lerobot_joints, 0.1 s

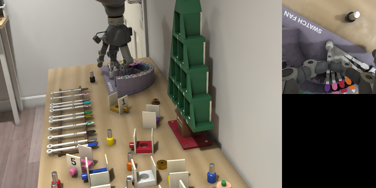R joints -12 77 -19 41 -1 76 -105, 810 76 38, 0 0 -100, 13 99 0, 1, tips 0 -14 158, 30 106 171, 0 10 160, -30 106 171. Torso joints 816. Camera -6 -944 513, 61 68 -41, 72 -69 -6
{"j1.pos": -12.4, "j2.pos": 77.0, "j3.pos": -18.9, "j4.pos": 41.0, "j5.pos": -0.6, "j6.pos": 75.8, "j7.pos": -105.3, "grip.pos": 1, "thumb_x.pos": 0.0, "thumb_y.pos": -13.8, "thumb_z.pos": 157.8, "index_x.pos": 30.3, "index_y.pos": 105.8, "index_z.pos": 171.0, "middle_x.pos": 0.0, "middle_y.pos": 10.4, "middle_z.pos": 160.2, "ring_x.pos": -30.3, "ring_y.pos": 105.8, "ring_z.pos": 171.0, "t1.pos": 816.5}

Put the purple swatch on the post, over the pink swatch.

{"j1.pos": -12.5, "j2.pos": 76.2, "j3.pos": -18.9, "j4.pos": 41.8, "j5.pos": -0.7, "j6.pos": 75.9, "j7.pos": -105.4, "grip.pos": 3, "thumb_x.pos": 0.0, "thumb_y.pos": -15.7, "thumb_z.pos": 158.0, "index_x.pos": 30.3, "index_y.pos": 106.8, "index_z.pos": 170.5, "middle_x.pos": 0.0, "middle_y.pos": 12.4, "middle_z.pos": 160.1, "ring_x.pos": -30.3, "ring_y.pos": 106.8, "ring_z.pos": 170.5, "t1.pos": 816.6}
